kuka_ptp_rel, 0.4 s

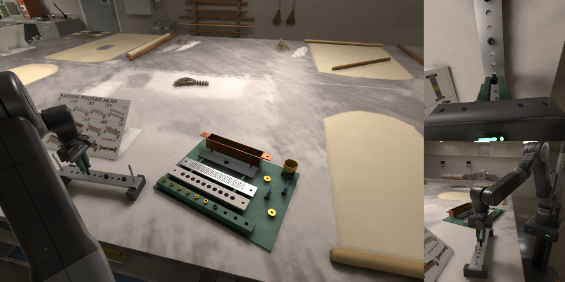R joints 10 51 63 0 66 -41, 652 -168 99, 0 0 -100, -52 86 0, 15. Torso joints 482. Base. Camera -109 -65 677, 53 -59 -61, -74 -67 0

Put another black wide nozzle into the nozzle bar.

PTP_REL {A1 -0.02, A2 1.82, A3 0.98, A4 0.00, A5 -2.81, A6 0.02}
GRIP(0.0)
